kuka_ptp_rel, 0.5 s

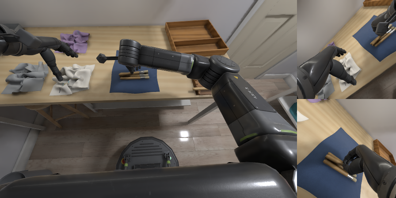R joints 83 9 -79 95 37 -92 76, 534 61 43, 0 0 -100, 100 5 0, 0, tips 15 39 122, 20 52 123, 4 55 124, -12 56 121, -28 55 109. L joints 105 77 -77 127 77 -75 42, 453 287 173, 0 0 -100, -99 17 0, 96, tips 15 12 123, 21 -106 124, 4 -106 125, -13 -107 122, -28 -104 102. Torso joints 175. Base. Head -3 54. Camera 150 -2 474, 44 -3 -90, -5 -100 1

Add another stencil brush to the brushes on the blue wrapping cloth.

R: PTP_REL {A1 -0.59, A2 0.03, A3 -0.33, A4 -0.14, A5 -0.60, A6 0.44, A7 0.13}
R: SET_thumb({thumb_x -0.5, thumb_y -2.1, thumb_z 0.8})
R: SET_index({index_x 0.2, index_y 1.7, index_z 1.4})
R: SET_middle({middle_x 0.0, middle_y -0.7, middle_z 1.0})
R: SET_little({little_x 0.0, little_y -1.2, little_z 0.0})
